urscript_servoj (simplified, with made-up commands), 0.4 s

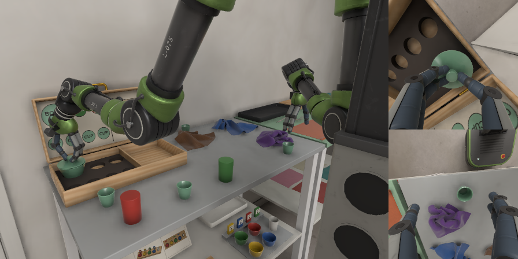R joints 33 -16 131 -32 -90 -130, 299 -431 973, 0 0 -100, 0 100 0, 126, tips 0 -75 146, 12 74 147, -12 74 147. L joints 11 25 75 -21 -66 -147, 663 372 938, 0 0 -100, 75 67 0, 13, tips 0 15 145, 12 -16 146, -12 -14 146. Torso joints 718. Base. Camera -204 505 1290, 75 -58 -32, -62 -79 -1
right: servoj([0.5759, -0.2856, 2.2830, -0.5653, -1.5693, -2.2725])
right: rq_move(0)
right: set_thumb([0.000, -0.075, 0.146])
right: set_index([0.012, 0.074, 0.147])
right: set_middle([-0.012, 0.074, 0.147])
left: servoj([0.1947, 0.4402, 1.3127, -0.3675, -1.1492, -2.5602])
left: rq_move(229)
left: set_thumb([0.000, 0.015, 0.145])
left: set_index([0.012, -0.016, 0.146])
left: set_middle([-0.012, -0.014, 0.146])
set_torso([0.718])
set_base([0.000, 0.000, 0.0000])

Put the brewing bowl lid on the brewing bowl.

right: servoj([0.5735, -0.2839, 2.2814, -0.5668, -1.5708, -2.2712])
left: servoj([0.1955, 0.4427, 1.2991, -0.3687, -1.1397, -2.5565])
left: rq_move(255)
left: set_thumb([0.000, 0.008, 0.142])
left: set_index([0.012, -0.010, 0.144])
left: set_middle([-0.012, -0.008, 0.144])
set_base([0.000, 0.000, 0.0004])
